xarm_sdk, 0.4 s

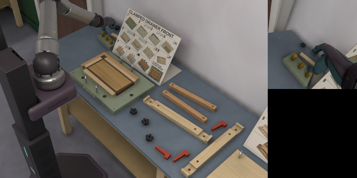R 672 343 103, 23 6 -97, 94 25 23, 44, tips 15 17 124, 23 76 125, 7 76 125, -10 40 66, -21 39 59. Base. Camera -437 -1155 1440, 46 53 -71, 75 -66 0
arm.set_servo_cartesian([672.0, 343.2, 102.6, 166.4, -0.1, 105.1])
arm.set_gripper_position(388)
arm.move_thumb(14.8, 17.5, 124.4)
arm.move_index(23.3, 76.5, 125.0)
arm.move_middle(6.6, 76.2, 125.2)
arm.move_ring(-9.7, 40.4, 65.9)
arm.move_little(-21.4, 38.8, 59.3)
base.move(0.0, 0.0, 0.0)

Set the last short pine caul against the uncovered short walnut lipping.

arm.set_servo_cartesian([734.8, 335.1, 59.9, 168.9, -0.1, 97.6])
arm.move_thumb(14.9, 16.8, 124.4)
arm.move_index(23.3, 76.3, 125.0)
arm.move_middle(6.6, 76.1, 125.2)
arm.move_ring(-9.8, 40.5, 65.3)
arm.move_little(-21.1, 39.3, 59.0)
base.move(-0.1, -0.2, 0.0)
